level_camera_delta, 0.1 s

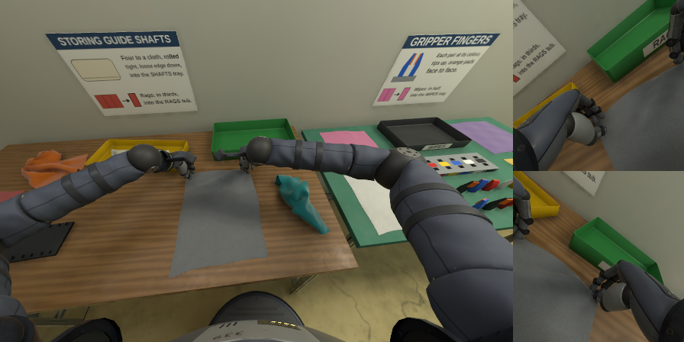R -42 476 439, -10 99 5, -18 -7 98, 0, tips 18 47 121, 26 56 126, 4 53 124, -13 49 122, -28 52 109. L -248 484 419, 8 100 4, 2 4 -100, 9, tips 15 -35 124, 21 -60 126, 4 -58 125, -12 -59 121, -27 -61 109. Base. Head 0 48. Camera 1366, 0 74 67, 100 0 0

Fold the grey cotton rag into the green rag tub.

R500500500t501522488i494482492m501494497r500500500l500500500 L501506504498498501519t500511501i500491500m500489501r500491500l500489500 B500500500
